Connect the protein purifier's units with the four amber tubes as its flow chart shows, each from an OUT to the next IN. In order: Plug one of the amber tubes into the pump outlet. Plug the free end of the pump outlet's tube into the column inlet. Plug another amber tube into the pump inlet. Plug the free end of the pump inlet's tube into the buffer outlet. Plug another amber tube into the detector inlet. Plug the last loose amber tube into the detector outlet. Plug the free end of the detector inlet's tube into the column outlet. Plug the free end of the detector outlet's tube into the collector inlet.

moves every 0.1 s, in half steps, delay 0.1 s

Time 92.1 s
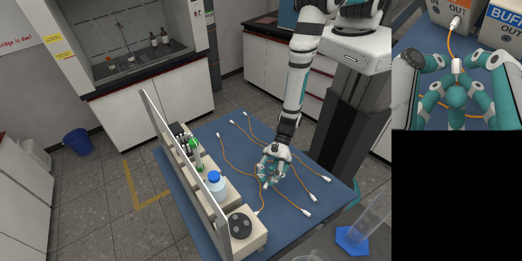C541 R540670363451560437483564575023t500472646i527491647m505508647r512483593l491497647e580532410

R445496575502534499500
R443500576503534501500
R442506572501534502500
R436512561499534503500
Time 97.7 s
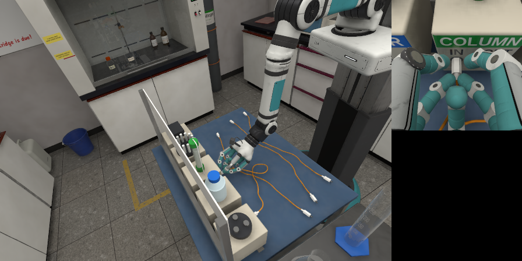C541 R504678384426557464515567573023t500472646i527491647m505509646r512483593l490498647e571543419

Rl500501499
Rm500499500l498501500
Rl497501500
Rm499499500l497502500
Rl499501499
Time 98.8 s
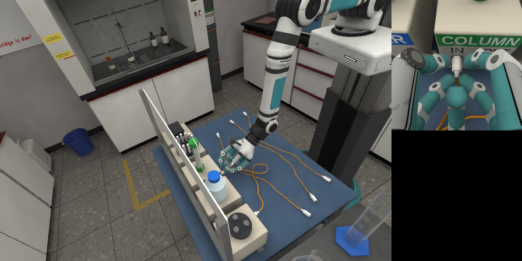C541 R506675385428559465515563576024t500472646i527491647m506509646r512483593l490498647e571540419

R532470496531484492500l499499500
R532476489530482490500l497498500
R531480485530480490500
R534484480530478488500l499499500
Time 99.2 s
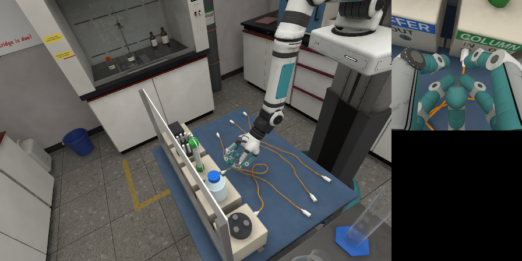C541 R513669384436571471508543590024t500472646i527491647m506509646r512483593l489497647e576528418

R533486478527478487500
R535488478525476487500
R534492476523474486500
R534494474520472485500
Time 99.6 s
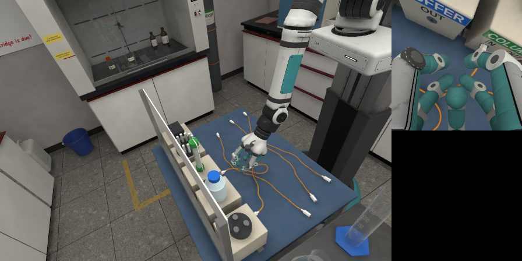C541 R520667379447582477494524597024t500472646i527491647m506509646r512483593l489497647e581521415

R534496474518472484500
R534498474515470482500
R534498474513470483500
R533498472509468482500
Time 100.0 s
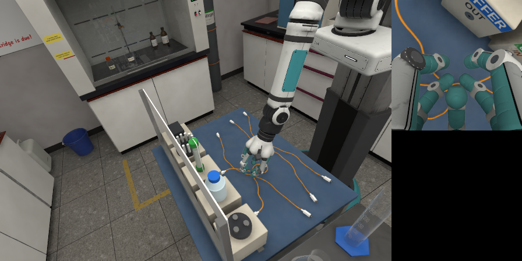C541 R528667372463590478475513596024t500472646i527491647m506509646r512483593l489497647e584518413

R533500472506468481500
R532500475504468482500
R532500477502468480500
R532498475497468480500
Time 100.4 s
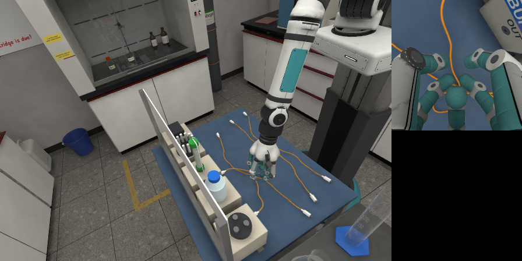C541 R535668366481595476454513588024t500472646i527491647m506509646r512483593l489497647e585518413

R532500475494468481500
R532500477492468482500
R532500477490470482500
R530500477486470484500
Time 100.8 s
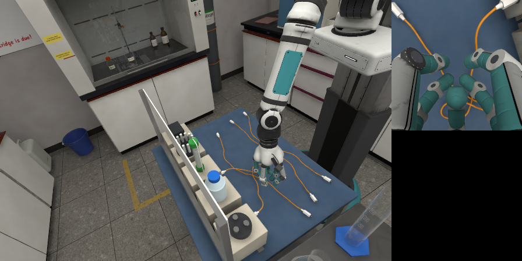C541 R543668360501595470437524574024t500472646i527491647m506509646r512483593l489497647e583520412

R530502477484470482500
R528502478480470484500
R529504480478472486500
R529506480477474487500
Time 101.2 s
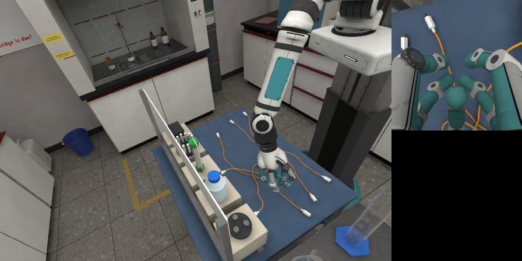C541 R550669354520590461427540555024t500472646i527491647m507509646r512483593l489497647e581525413

R529508480475474487500
R527510480473474488500
R526512483473476490500
R526516483472478491500
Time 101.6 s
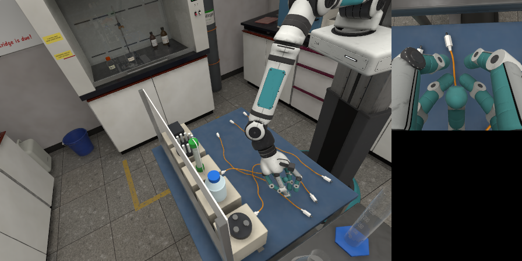C541 R556671349536579450423555531024t500472646i527491647m507509646r512483593l489497647e577534413

R525520485468480492500
R522528489468484494500
R518534490471486495500
R513538494480492498500
